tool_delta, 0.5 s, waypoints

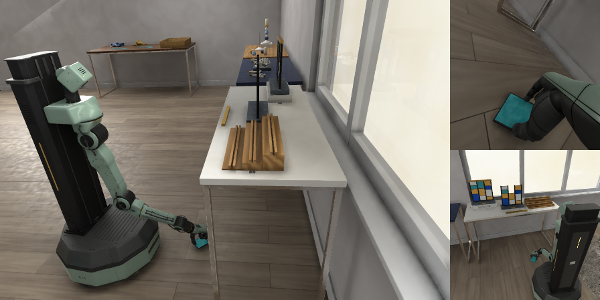R -228 1345 1341, 0 100 0, 82 0 58, 40, tips 20 16 149, 19 97 150, 8 54 77, -14 51 68. Base. Camera 1381, -2 46 89, 100 5 0

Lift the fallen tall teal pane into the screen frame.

R500500485500500500485t500514499i501486499m500500500r500500500 B500500500
